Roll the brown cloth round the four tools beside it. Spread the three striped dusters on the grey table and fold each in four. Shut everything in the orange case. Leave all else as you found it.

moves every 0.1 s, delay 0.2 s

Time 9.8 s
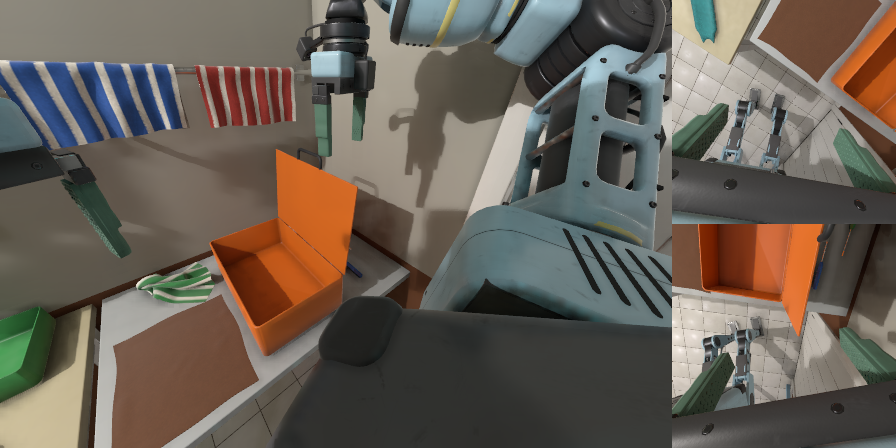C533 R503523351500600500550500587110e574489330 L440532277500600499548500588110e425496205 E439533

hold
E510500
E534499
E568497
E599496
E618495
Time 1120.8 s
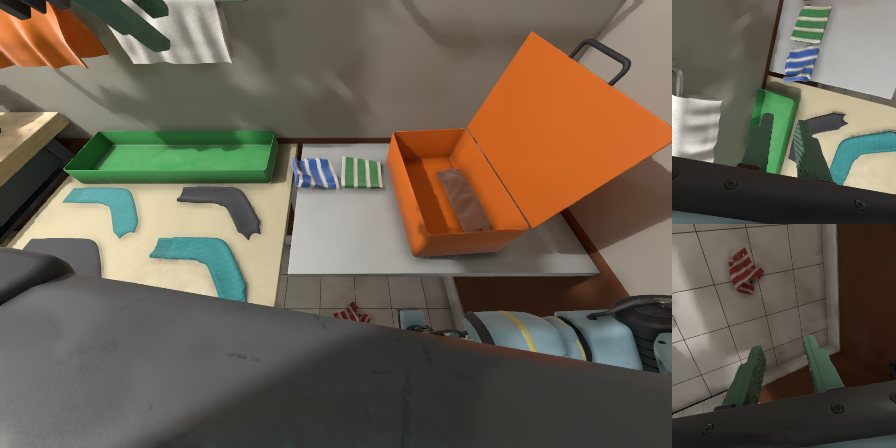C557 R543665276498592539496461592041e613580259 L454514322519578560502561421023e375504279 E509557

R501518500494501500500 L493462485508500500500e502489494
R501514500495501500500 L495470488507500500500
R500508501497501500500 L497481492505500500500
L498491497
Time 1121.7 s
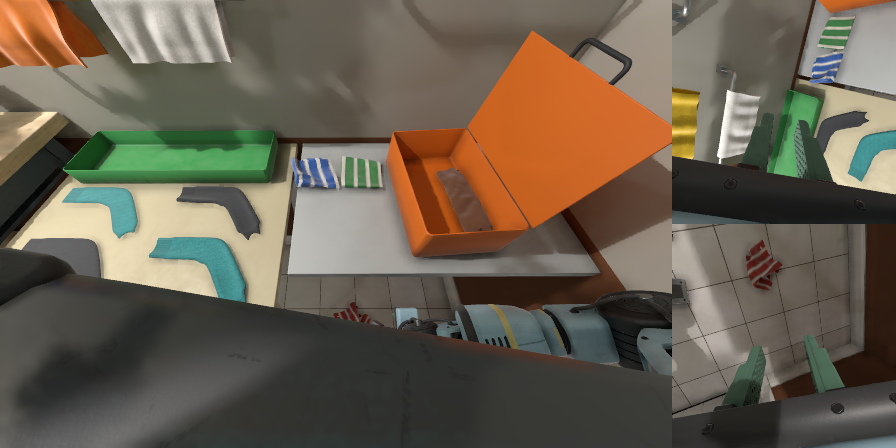C557 R544673276499595530498470595041e611582260 L451495315519568571502572430023e376499276 E509557

R512506501500500499506
R522511501
R531515502500499500507
R537519502e516492488
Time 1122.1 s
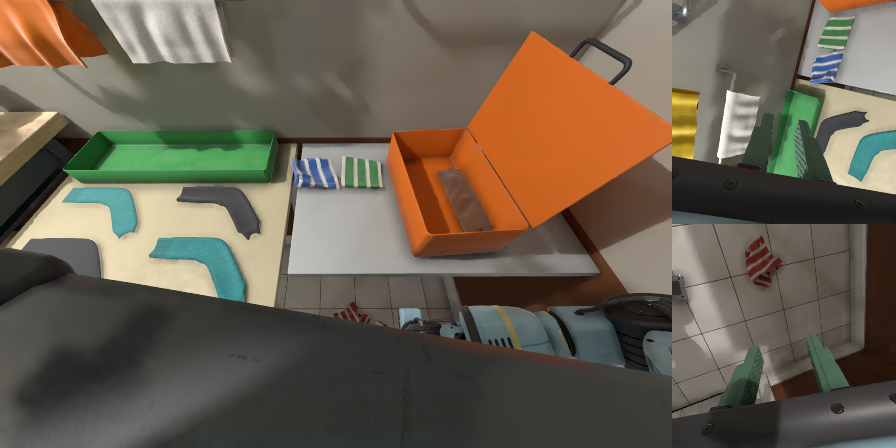C557 R549675276500595530498470595047e613581258 L451495315519568571502572430023e376499276 E509557

R539520502500500500505
R537518503
R535517502
R526512501
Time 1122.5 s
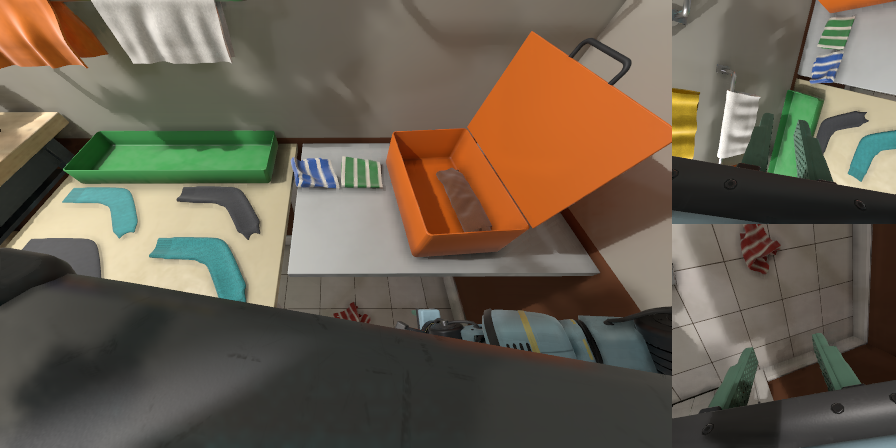C557 R565684277499595530498470595058e620578253 L451495315519568571502572430023e376500276 E509557

R516508500
R508504500
R502501500500500499503
hold
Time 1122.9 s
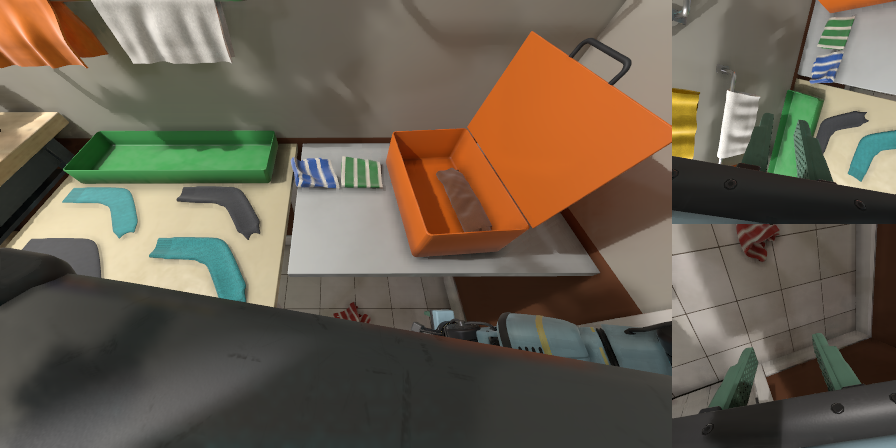C557 R573688277499595530498470595058e622577250 L451495315519568571502572430023e376500276 E509557

hold
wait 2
R499502500 L500502500
R500506499499500501500e503509493 L500506501e504510509
R500512497e505518487 L500512502e507519516
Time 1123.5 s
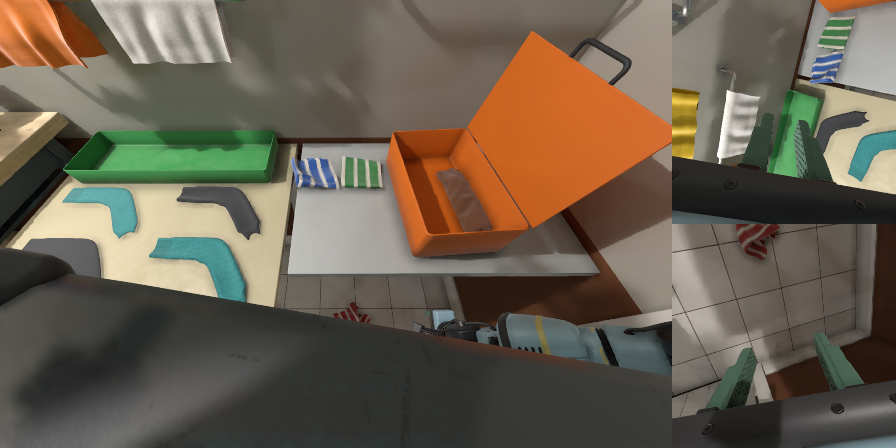C557 R573688277500595530498470595061e622578250 L451495315519568571502572430023e376500276 E509557

R501518496499500500500e506526485 L501519502499500500500e508526518
R500521499e505529486 L501521501e507527516
R500525498e503532486 L500525500e506530516
R501525500e501530488 L500525500e505529514
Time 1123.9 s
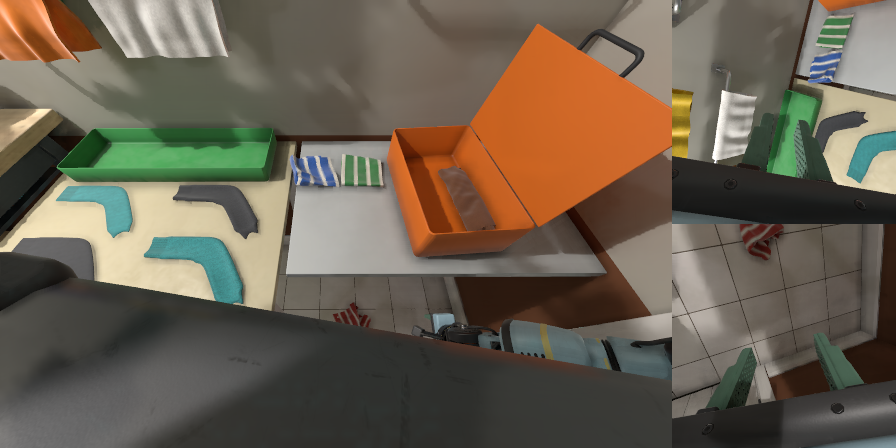C557 R572688274499596528498472596061e623582242 L450496313519569570502571430023e378504281 E509557

R501523500e501527491 L500523500e505526511
R500519501500500500500e502524493 L500520500e505523509
R500520500e502525493 L500520500e505523509
R501522500e501526492 L500522500e504524509
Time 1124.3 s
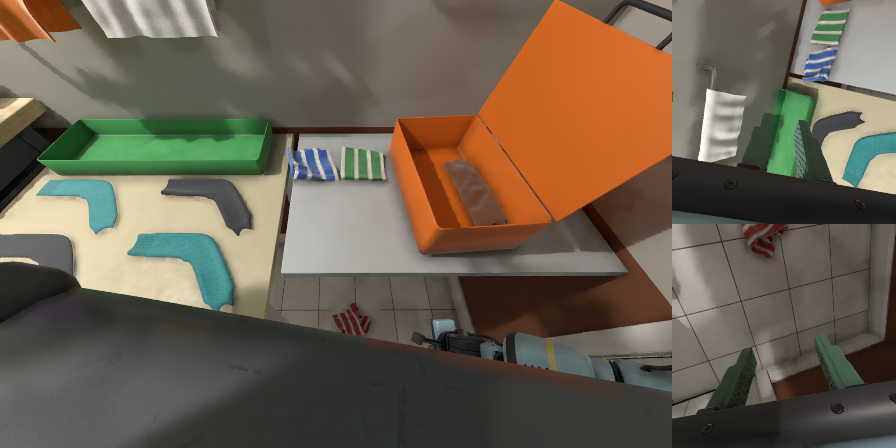C557 R572689271499596529498471596061e624584235 L450496310519569570502571430023e380506283 E509557

R501521500e501525493 L500521500e504523508
R500520500e501524494 L500520500e503521506
R500521500e500525494 L500521500e501521505
R500521500e500525494 L500521500e500520503
